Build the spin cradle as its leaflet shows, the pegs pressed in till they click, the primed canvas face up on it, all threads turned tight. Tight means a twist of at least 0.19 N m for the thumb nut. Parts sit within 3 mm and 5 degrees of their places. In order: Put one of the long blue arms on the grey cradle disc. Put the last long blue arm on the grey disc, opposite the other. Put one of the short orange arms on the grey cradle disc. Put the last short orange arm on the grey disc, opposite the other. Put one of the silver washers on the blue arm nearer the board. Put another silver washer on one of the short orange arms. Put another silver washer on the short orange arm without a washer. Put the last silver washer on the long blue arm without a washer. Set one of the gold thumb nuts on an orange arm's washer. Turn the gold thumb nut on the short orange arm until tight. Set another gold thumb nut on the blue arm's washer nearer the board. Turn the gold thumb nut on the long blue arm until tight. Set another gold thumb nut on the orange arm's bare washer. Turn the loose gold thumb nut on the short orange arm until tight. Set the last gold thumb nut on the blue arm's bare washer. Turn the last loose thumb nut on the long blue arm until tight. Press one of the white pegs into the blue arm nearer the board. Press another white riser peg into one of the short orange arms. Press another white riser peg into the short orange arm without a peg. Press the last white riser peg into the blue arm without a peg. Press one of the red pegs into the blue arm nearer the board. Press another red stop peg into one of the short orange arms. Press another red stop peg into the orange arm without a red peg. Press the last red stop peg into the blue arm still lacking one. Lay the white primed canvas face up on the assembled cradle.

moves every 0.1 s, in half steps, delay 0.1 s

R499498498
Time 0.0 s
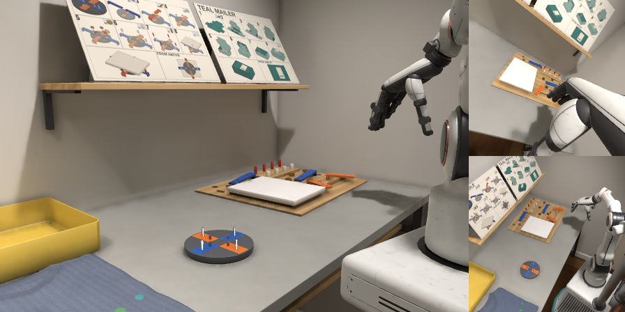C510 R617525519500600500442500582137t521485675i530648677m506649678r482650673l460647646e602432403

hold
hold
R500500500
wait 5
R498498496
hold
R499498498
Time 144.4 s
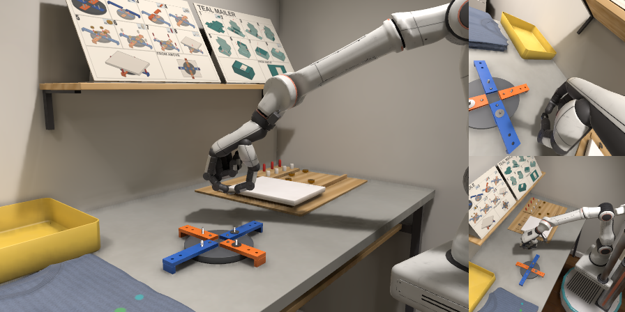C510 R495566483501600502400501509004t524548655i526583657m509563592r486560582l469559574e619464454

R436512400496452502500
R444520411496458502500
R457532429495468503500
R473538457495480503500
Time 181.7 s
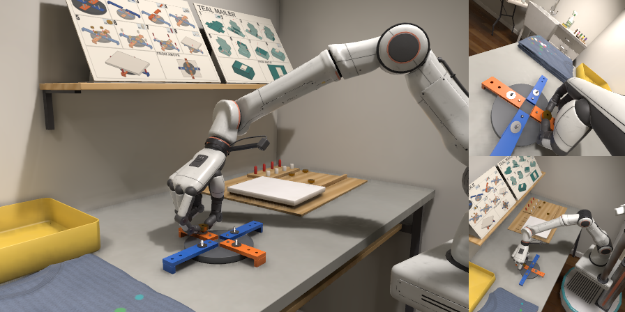C510 R481581461500600501434500425008t524546654i525586656m509565589r486561580l469560572e591479462

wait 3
Rt501506498i501495498
Rt500501499i500499499m500500502r500499502l500500501
Rt500495500i500505500m500499503r500499503l500499502
Rt498496500i502504500m500499504r500499503l501499503
Rt492498500i507502500m500500503r500500503l501499503
Rt487503500i513497500m500500503r500500503
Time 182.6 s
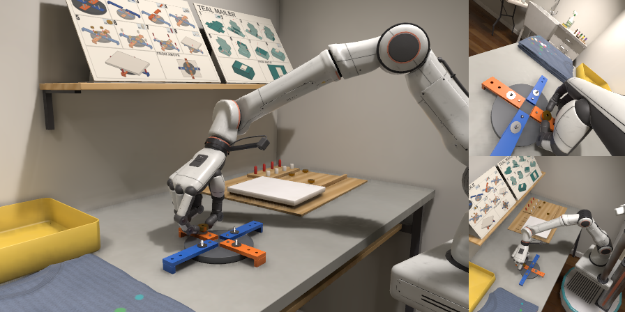C510 R481581461500600501434500425014t524542654i526589656m509564592r486559583l469559575e591479462

Rt486507500i514494500m500500503l501500502
Rt491507500i508493500r500500502
Rt498507499i501493499m500500502l500500501
Rt504507499i496493498r500499501l500500501
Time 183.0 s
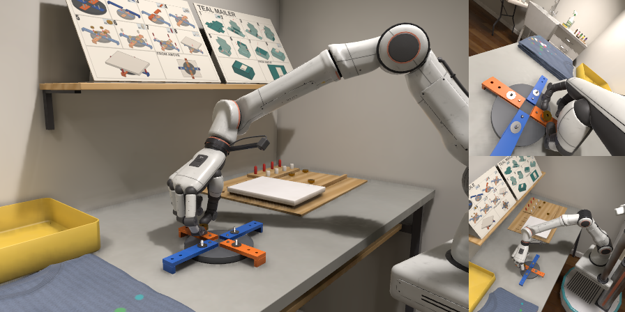C510 R481581461500600501434500425005t508548654i542584656m509564595r486559586l469558577e591479462

Rt505507499i495493498r500499501
Rt505504500m500500501l501500501
Rt505503499i496496498r500500501
Rt506502499i495497498
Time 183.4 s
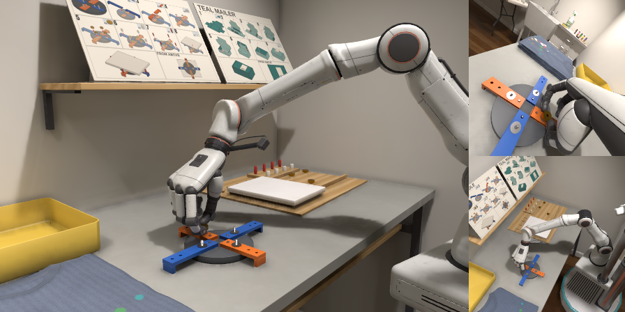C510 R481581461500600501434500425000t510552655i539580656m509564597r486559587l469558578e591479462

Rt508502498i494497497
Rt509502498i494497497
Rt510502498i494497497m500500501r500500501l500500501
Rt510503498i494496497
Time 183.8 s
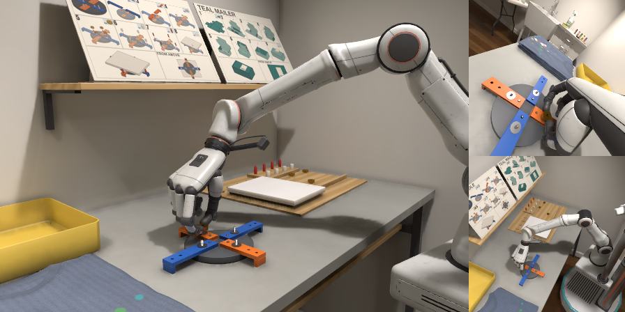C510 R481581461500600501434500425004t514548655i534584657m509564597r486559588l469558579e591479462

Rt509505498i495495498
Rt508506498
Rt503499499i498501499
Rt502496499i499504499
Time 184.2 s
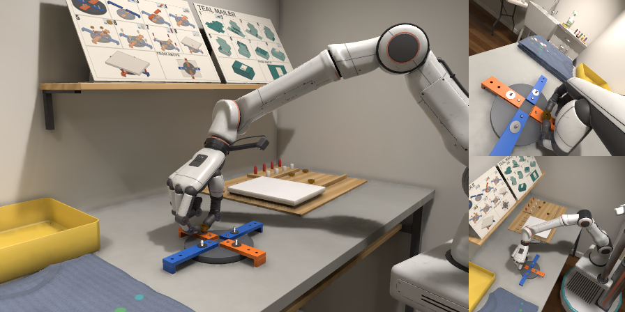C510 R481581462500600501434500425009t523545655i526586657m509564598r486559589l469558580e591479462

Rt500496499i500504499
Rt496498500i505502500
Rt489502500i511498500
Rt486506500i514494500
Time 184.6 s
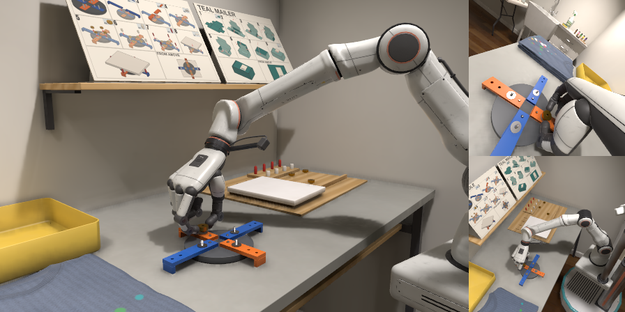C510 R481581461500600501434500425014t521541654i529590656m509564598r486559589l469558580e591479462

Rt488507500i510494500
Rt495507500i503494500
Rt502507500i498493499
Rt506508499i496492498
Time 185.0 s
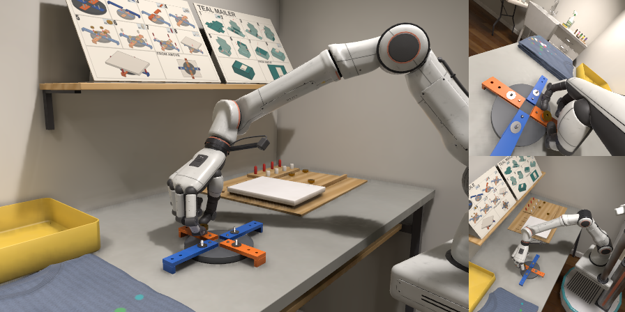C510 R481581461500600501434500425002t508550654i541582656m509564598r486559589l469558580e591479462

Rt506505499i496494498
Ri496495498
Rt506503498i495496497
Rt507502498i494497497
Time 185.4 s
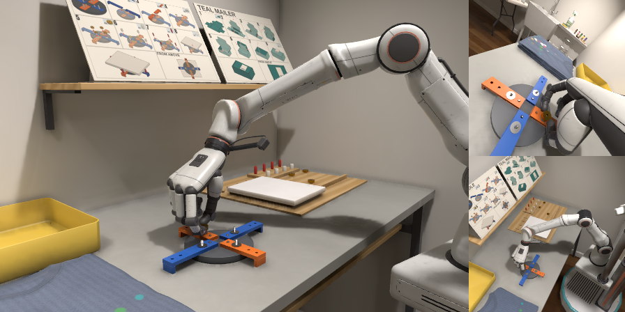C510 R481581461500600501434500425000t510551655i539581657m509564598r486559589l469558580e591479462

Rt509502498i493497497
Rt510502498i493497497
Rt510503498i494496497
Rt510504497i495495497
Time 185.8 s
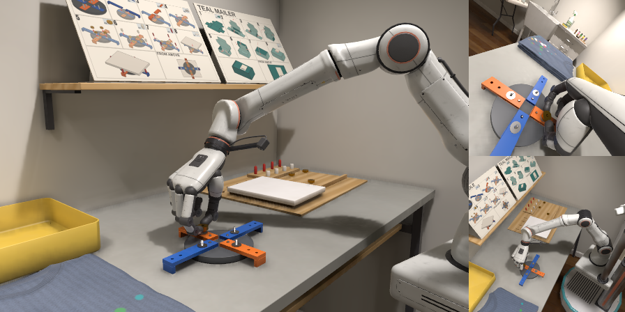C510 R481581461500600501434500425006t515547655i532585657m509564598r486559589l469558580e591479462

Ri496495497
Rt504499499i497500499
Rt502497500i499503500
Rt501496500i500504500
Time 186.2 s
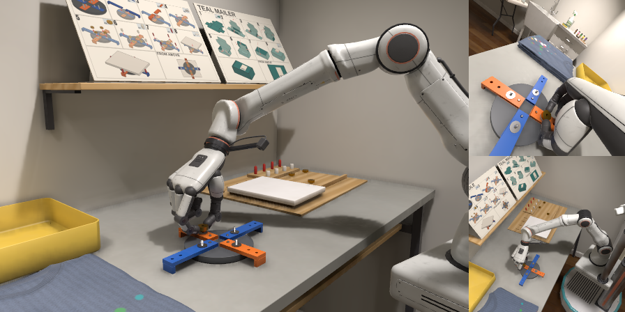C510 R481581461500600501434500425009t523545654i525587656m509564598r486559589l469558580e591479462

Rt498497500i503502500
Rt492500500i509499500
Rt486504500i513496500
Rt486507500i512494500
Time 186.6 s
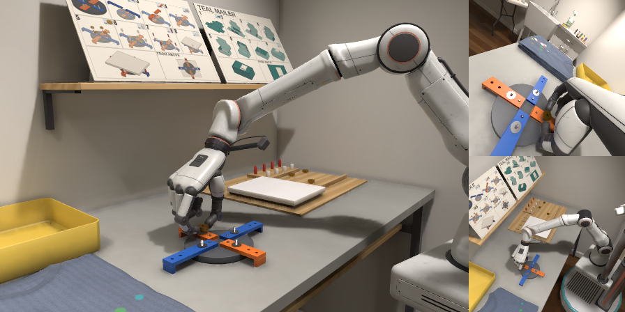C510 R481581461500600501434500425014t520542654i529590656m509564598r486559589l469558580e591479462

Rt492507499i506494499
Rt500507499i501493498
Rt505507499i497493498
Rt506507499i495493498
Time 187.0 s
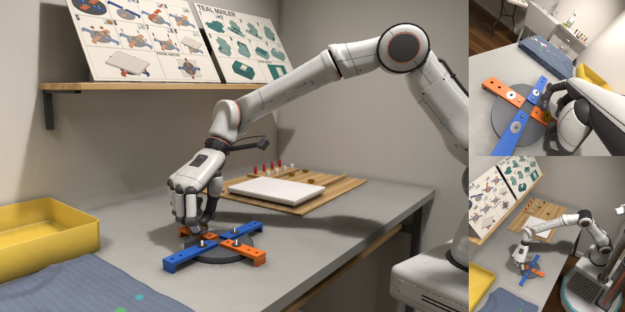C510 R481581461500600501434500425002t507550654i541582656m509564598r486559589l469558580e591479462

Rt505504499
Rt506503499i495495498
Rt507502499i495496498
Rt509502498i494497497
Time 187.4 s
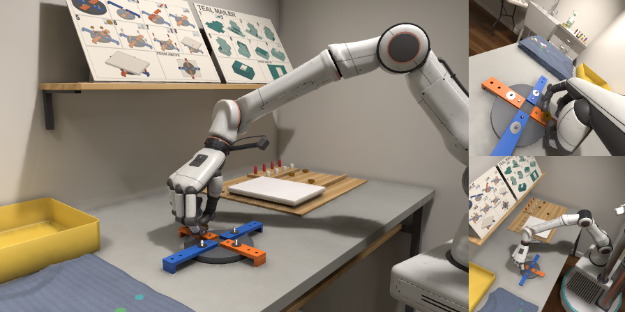C510 R481581461500600501434500425001t511551654i538582657m509564598r486559589l469558580e591479462

Rt509502498i493497497
Rt509503498i493496497
Rt509504498i494495497
Rt509505497i496495497
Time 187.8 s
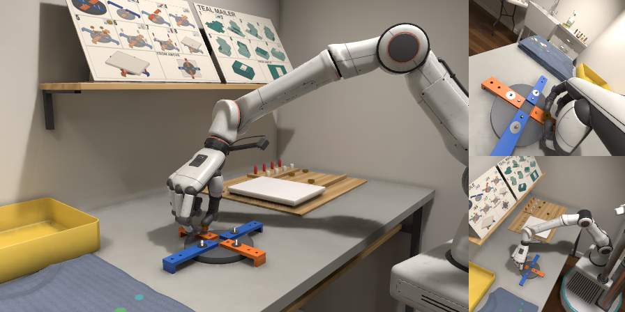C510 R481581461500600501434500425006t517547655i531585657m509564598r486559589l469558580e591479462

hold
Rt503498499i499501499
Rt501495500i500504500
Rt499496500i501504500
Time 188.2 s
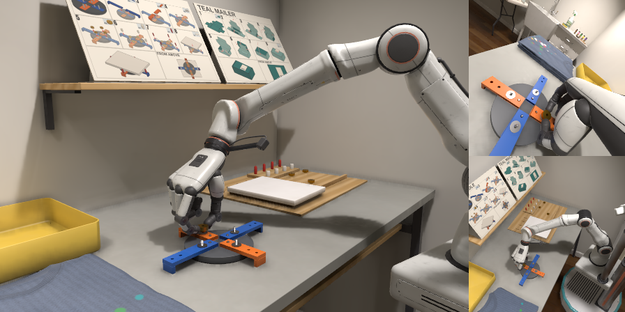C510 R481581462500600501434500425009t524545654i526587656m509564598r486559589l469558580e591479462

Rt494498500i506501500
Rt488502500i511497500
Rt485506500i513494500
Rt489507500i508494500
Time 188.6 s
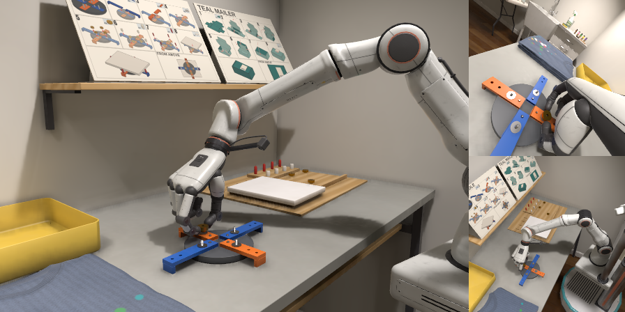C510 R481581461500600501434500425012t515543654i535588656m509564598r486559589l469558580e591479462

Rt497507500i503494499
Rt503507499i498493498
Rt506508499i496492498
Rt505504499
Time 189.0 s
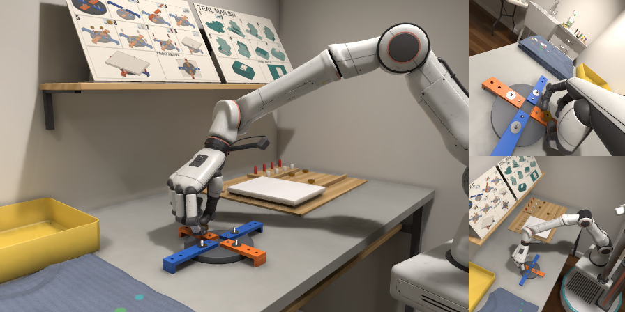C510 R481581461500600501434500425000t509551654i540581656m509564598r486559589l469558580e591479462

Rt505503499i496496498
Rt506502499i495497498
Rt507502498i494497497
Rt508502498i493497497
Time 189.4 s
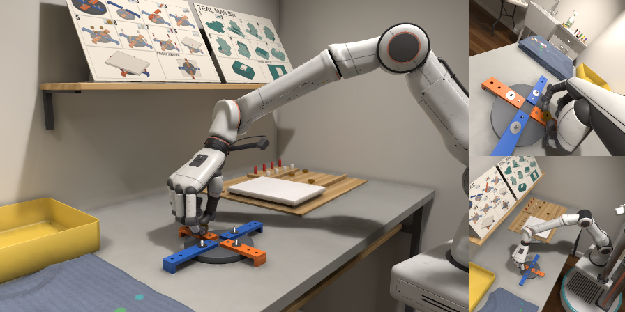C510 R481581461500600501434500425000t511551655i538581657m509564598r486559589l469558580e591479462

Rt509502498i493497497
Rt510503498i494496497
Rt509504497i495496497
Rt507505498i496495498
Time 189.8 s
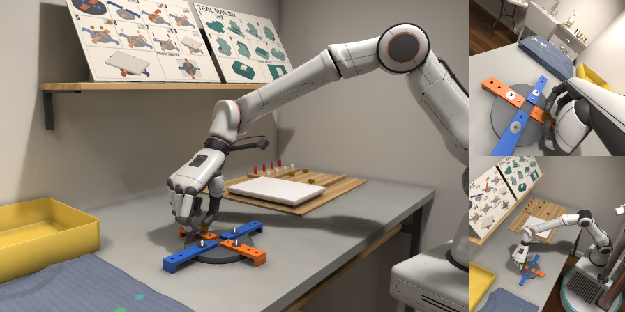C510 R481581461500600501434500425007t518546655i530585657m509564598r486559589l469558580e591479462

Rt503499500i497500500
Rt502497500i499503500
Rt501496499i500504499
Rt497498499i504503499
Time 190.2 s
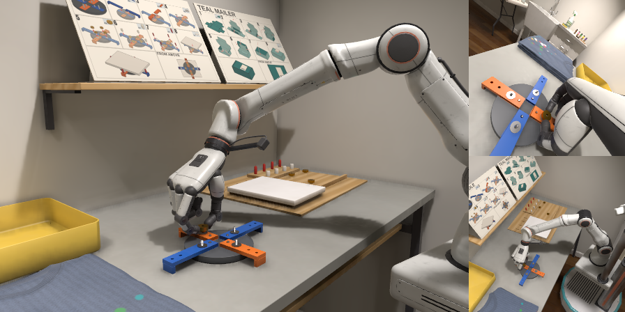C510 R481581461500600500434500425011t523544655i525587657m509564598r486559589l469558580e591479462

Rt490501500i510500500
Rt486505500i514495500
Rt487507500i511493500
Rt494507500i505494500
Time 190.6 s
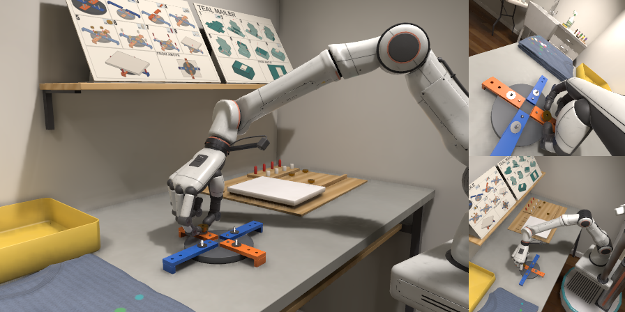C510 R481581461500600501434500425009t511545654i538586656m509564598r486559589l469558580e591479462

Rt500507499i499494499
Rt505507499i496493498
Rt506505499i496494498
Ri496495498
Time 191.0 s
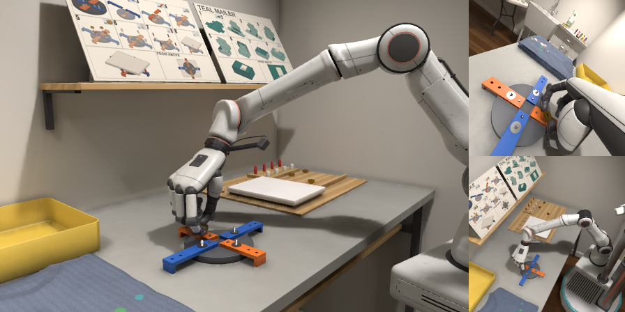C510 R481581461500600501434500425000t509552654i539580656m509564598r486559589l469558580e591479462

Rt506502499i496496498
Rt507502499i495497498
Rt508501498i494497497
Rt509502498i493497497
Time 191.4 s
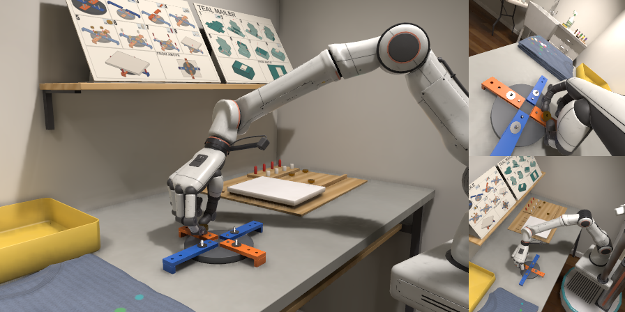C510 R481581461500600501434500425001t512550654i537582656m509564598r486559589l469558580e591479462

Rt510503498i493497497
Rt510504498i494496497
Rt509505498i496495498
Rt505500499i498500499
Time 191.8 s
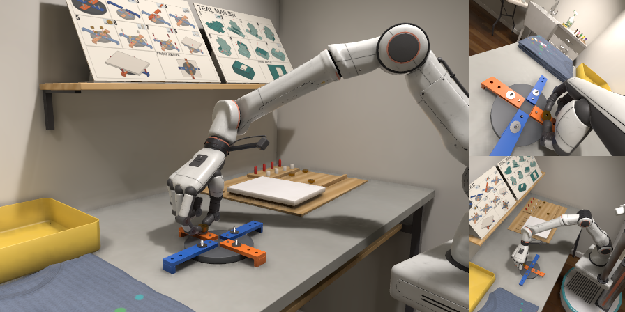C510 R481581462500600501434500425008t521546655i527586656m509564598r486559589l469558580e591479462

Rt502498499i499502499
Rt502496499i500504499
Rt499497500i502503500
R502498499500500500500t493499500i507500500
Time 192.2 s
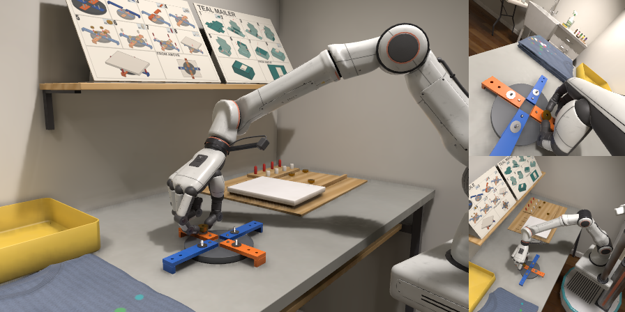C510 R481581461500600500434500425012t524543654i525589656m509564598r486559589l469558580e591479462

Rt487503500i512496500
Rt486507500i513493500
Rt491507500i508494500
Rt498507500i502494500
